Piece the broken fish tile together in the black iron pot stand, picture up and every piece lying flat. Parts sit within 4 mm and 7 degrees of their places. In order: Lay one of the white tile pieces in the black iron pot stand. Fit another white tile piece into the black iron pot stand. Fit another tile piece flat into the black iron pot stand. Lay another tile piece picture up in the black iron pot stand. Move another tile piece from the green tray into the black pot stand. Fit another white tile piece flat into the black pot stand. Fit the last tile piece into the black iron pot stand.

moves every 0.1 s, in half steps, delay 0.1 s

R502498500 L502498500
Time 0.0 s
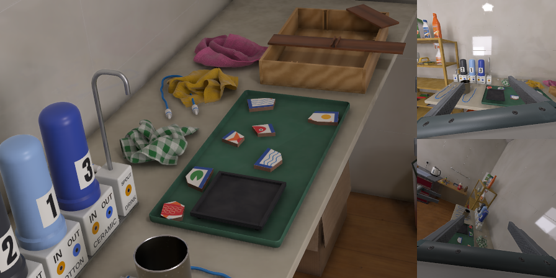C532 R556565577431521431430460559128e594624666 L557626455404507526525485596128e674687448

B504502498
B514508492
B528516484
B541523477
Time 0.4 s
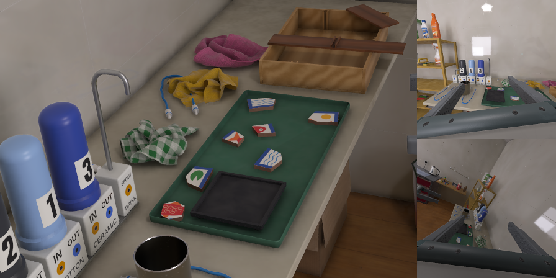C532 R554565578429520432431459560128e593624666 L553625456404507528526485595128e671687447

B549527473
B552528471
B550527472
B544523476
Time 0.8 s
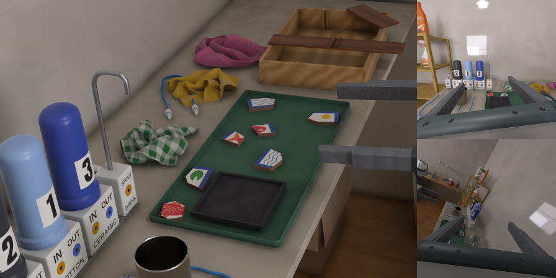C532 R534566578425521438435460565128e582624663 L524626456407507535534485593128e644687439

B533517482
B519510489
hold
hold
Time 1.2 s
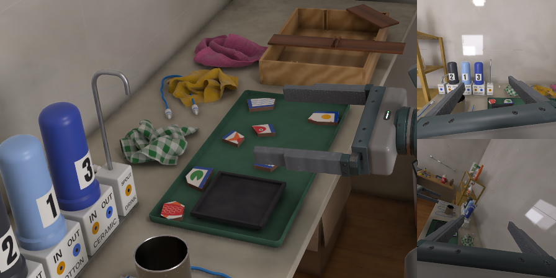C532 R523566579422521441438460568128e574623662 L508626458408507539538485591128e623687435

hold
hold
hold
hold
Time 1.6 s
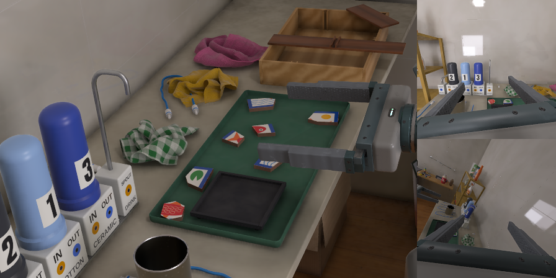C532 R525565580422521441439460568128e574624662 L509626459408507539538485591128e623687435

hold
hold
hold
hold
L474514502498500494460
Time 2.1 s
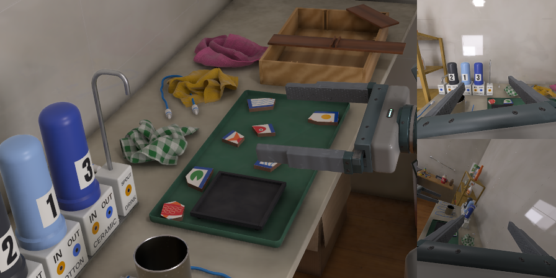C532 R524565579422521441438460568128e574624662 L509626459408507539538485591128e623687435

L444530511496500486460
L408548541492498474460
L387558579488496466464
L379558633486496456500
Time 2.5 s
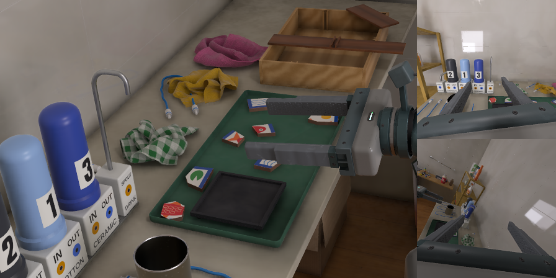C532 R524565579422521441439460568128e574624662 L501630460409514539537484592084e616687435

L388554681483494450500e293470612
L418546721481494446500e296460652
L457538737479492446500e316448660
L504528714481494452500e347432594
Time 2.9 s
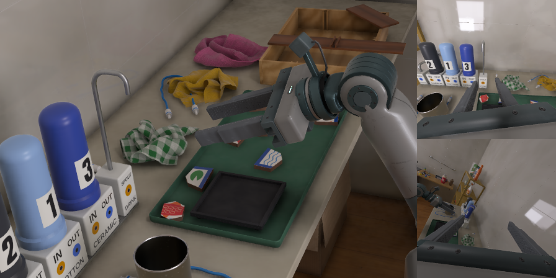C532 R524565579422521441439460568128e574624662 L482640487415541534530483594052e585683450

L540524674484494458500e374422531
L563526635486494464500e398424505
L575530603488494466500e418432507
L581532583490496468500e426434503
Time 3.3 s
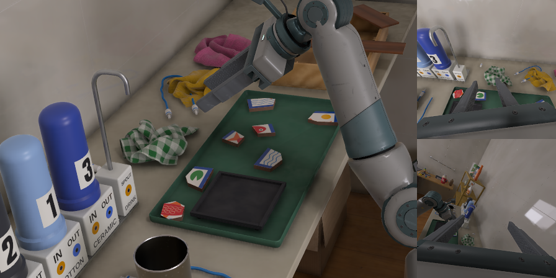C532 R524565580422521441439460568128e574623662 L485645519427564525522486597052e562672462

L585532569490496468500e414406467
L589540563488496466500e395370447
L591558565486494458500e390350463
L581574565481492452500e406368503
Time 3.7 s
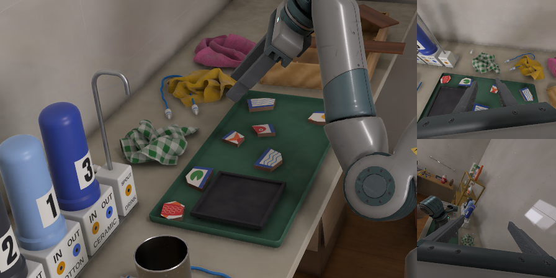C532 R524565580422521441439460568128e574623662 L498650533438577518517490598052e547657460

L555580569481492450500e428396541
L529572566484492456500e449424555
L513558552488494466500e464444544
L506542532494496476500e476458526
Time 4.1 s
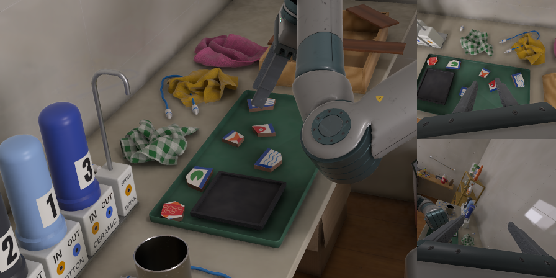C532 R524565580422521441439460568128e574623662 L507663544459591506510498599052e534638463

L504532514e486470506
L504526506500500494500e492480494
L502520500e496486490
L502514500e496490490
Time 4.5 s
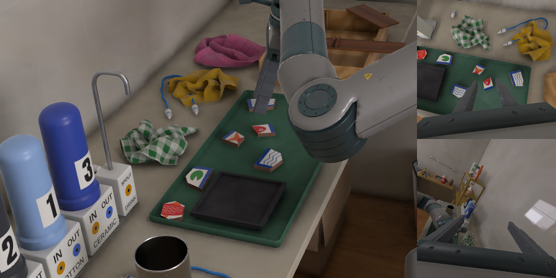C532 R524565580422521441439460568128e574623662 L508670548468595502508500600052e530632466

hold
L502502498
hold
hold
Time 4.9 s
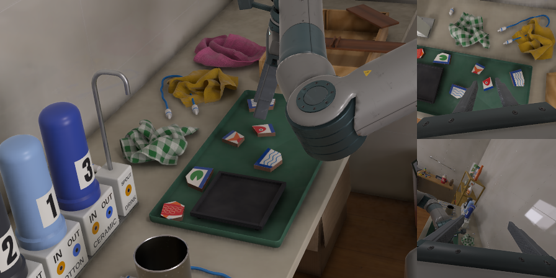C532 R524565580422521441439460568128e574623662 L508672548469595502508500600052e530630465

hold
hold
L502496498
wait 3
L502510500e498492496
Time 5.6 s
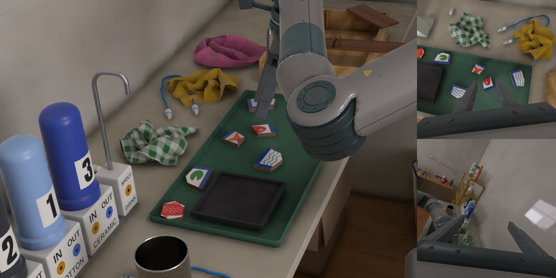C532 R524565580422521441438460568128e574623662 L508672548469595502508500600052e530630465

L500524500500498500500e494482492
L500534502e492476490
L500538500e492476490
L500532500e494484492
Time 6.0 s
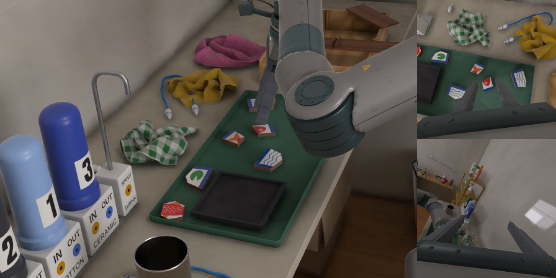C532 R524565580422521441438460568128e574623662 L508676549468595502507500600052e529628464

L500524498
hold
L502504500
L502500500
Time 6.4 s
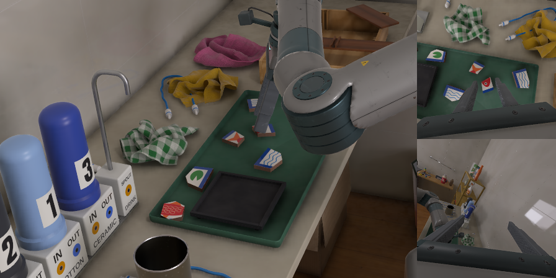C532 R524565580422521441439460568128e574623662 L508680549469595502507500600052e528626463

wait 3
L502502498
L502506498502498500500
L502510498
L500512500
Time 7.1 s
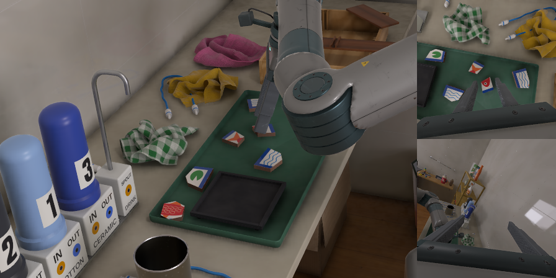C532 R524565580422521441438460568128e574623662 L508680549469595502507500600052e529627463

L500512500500500500500
L502512500
L502510498
L502510498
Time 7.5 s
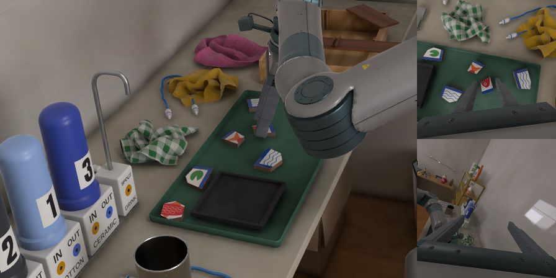C532 R524565580422521441438460568128e574623662 L508683549469595502506500600052e529628463

L500510498
L500510500
L502510500
L502498498
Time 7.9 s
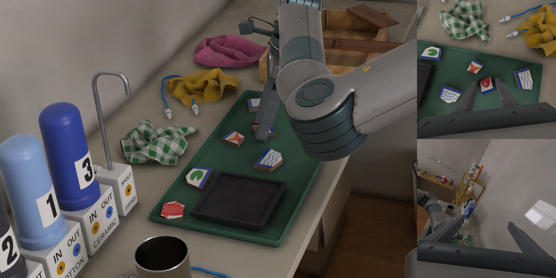C532 R524565580422521441439460568128e574623662 L508684549469595502506500600052e529629463

hold
hold
hold
hold
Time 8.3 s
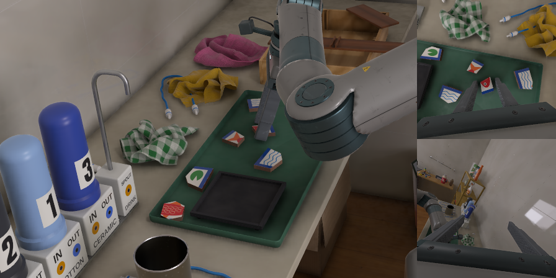C532 R524565580422521441438460568128e574624662 L508684549469595502506500600052e529629463

hold
L502494500
L502490500
hold
hold
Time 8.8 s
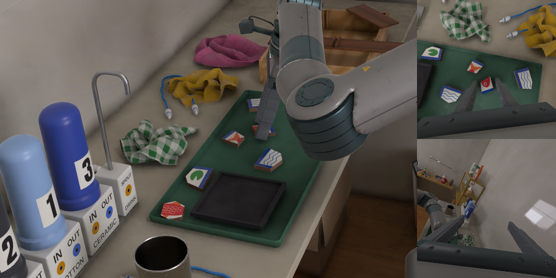C532 R524565580422521441438460568128e574623662 L508683549469595502506500600052e529629463

hold
hold
L502498498500500500476
hold
hold
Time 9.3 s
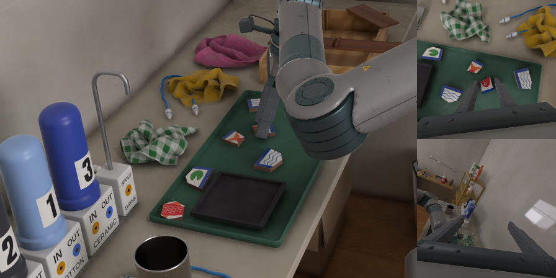C532 R524565580422521441438460568128e574623662 L508683549469595502506500600033e529628463

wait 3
L500484500
L500470498500502500500
L498454488500510500500
L496452474500522500500
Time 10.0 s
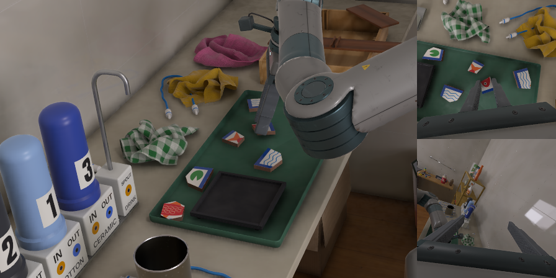C532 R524565580422521441438460568128e574623662 L508681549469595502507500600033e529627463

L491456454500540500500
L487466438500556500500
L483478422500570500500
L481488412500580500500
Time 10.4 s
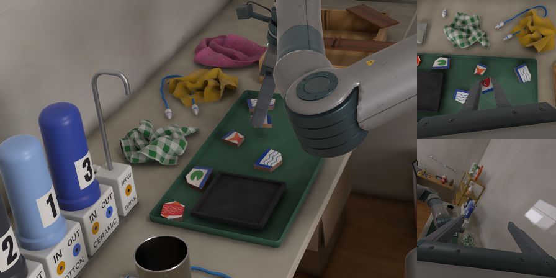C532 R524565580422520441438460568128e574623662 L506674543470595508525500597033e529622453

L479492406502586500500
L479496404502588498500
L479498404500588500500
L479498404500588500500
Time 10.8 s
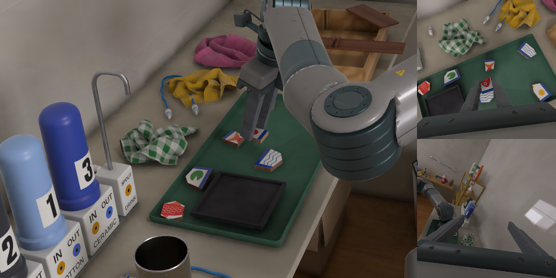C532 R524565580422521441438460568128e574624662 L503673528477595521567500574033e535616431

L479498404500588500500
L479498404500588500500
L479498404500588500500
L479498404500588500500
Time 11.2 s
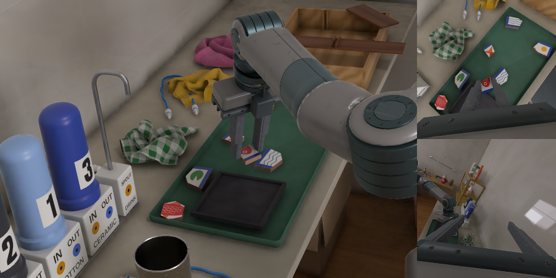C532 R524565579422521441438460568128e574624662 L499673512491595530595499532033e543612415

L479498404500588500500
L479498406500588500500
L481498412500582500500
L483498424500574502500
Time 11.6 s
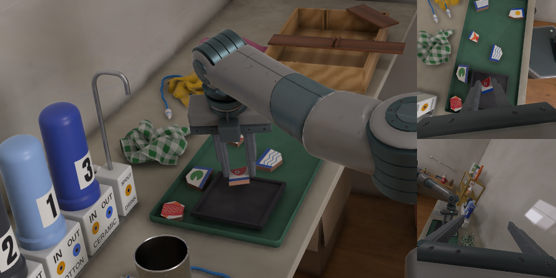C532 R524565579422521441438460568128e574623662 L495673496506595531598499483033e546609410

L489504442500558502500e492494508
L494512458500542502500e492496508
L498518476
L500518490
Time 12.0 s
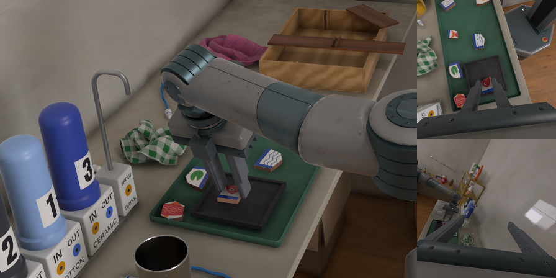C532 R524565579422521441438460568128e574623662 L493674485517595527586500448033e546608410

L500514498
L502510500
L502506500500502500500
L502504500
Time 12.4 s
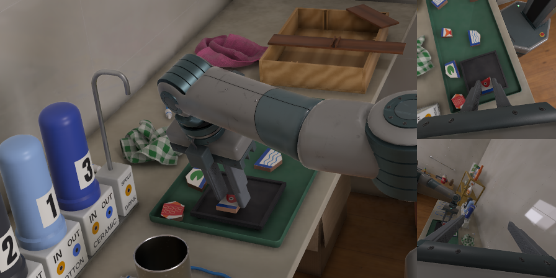C532 R524565579422521441438460568128e574623662 L492677483518595526583500445033e546609411

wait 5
L502498502
hold
hold
L502500502
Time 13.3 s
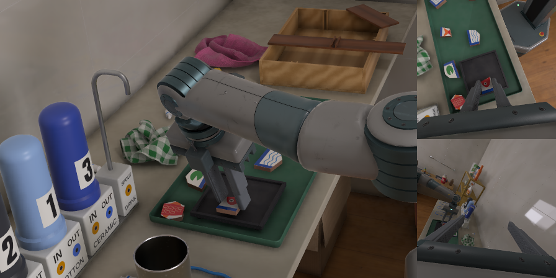C532 R524565579422521441438460568128e574623662 L492678483518595526583500444033e546609411

L500504502
L500506500
L500508500
L500508500
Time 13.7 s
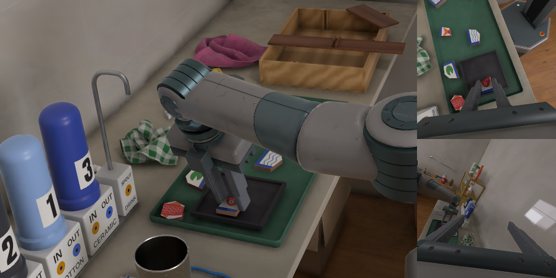C532 R524565579422521441438460568128e574623662 L492679483518595526583500444033e545610411

L502508500
L502506500
L502504500
L502504500
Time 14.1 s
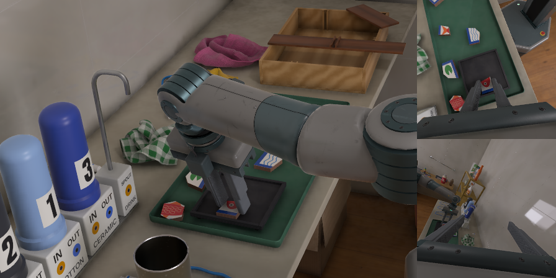C532 R524565579422521441438460568128e574623662 L492680483518595526583500444033e545610411

L502498500
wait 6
L500498498
L498498496
hold
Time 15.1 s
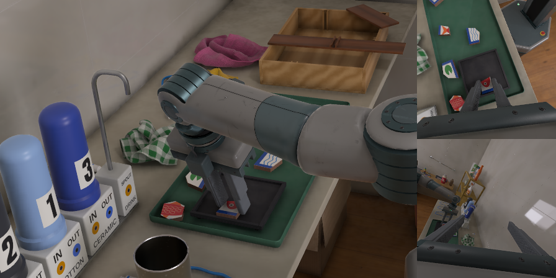C532 R524565579422521441438460568128e574623662 L492680483518595526583500444033e546610411

L500498498
hold
hold
L502498500500500500510
L502498500500500500507
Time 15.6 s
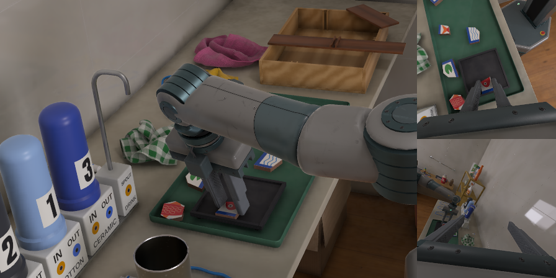C532 R524565579422521441438460568128e574623662 L492680483518595526583500444033e546610411

hold
hold
L502494500
L502486500
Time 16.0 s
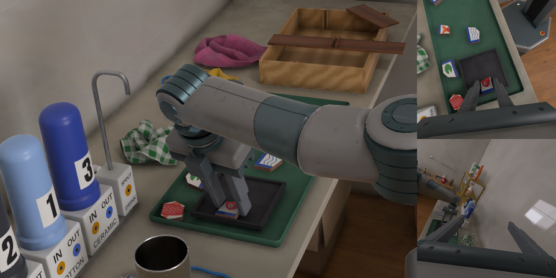C532 R524565579422521441438460568128e574623662 L492680483518595526583500444040e546610411

L502482500
hold
hold
hold
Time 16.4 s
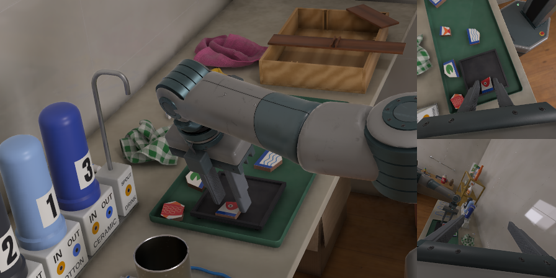C532 R524565579422521441438460568128e574623662 L492678483518595526583500444040e546610411

hold
L496482502498492502460
L488470504498480502500
L476466506496464504500
L466476508496450506500
